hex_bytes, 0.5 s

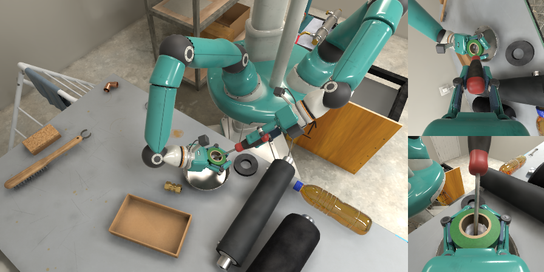R 76 736 426, 92 36 15, 17 -2 -99, 48. L 145 632 430, -77 62 -17, 59 78 19, 29. Camera 814, 0 82 57, 100 0 0

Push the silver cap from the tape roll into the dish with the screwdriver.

800800800800800800A987ED80E759800800800FEE
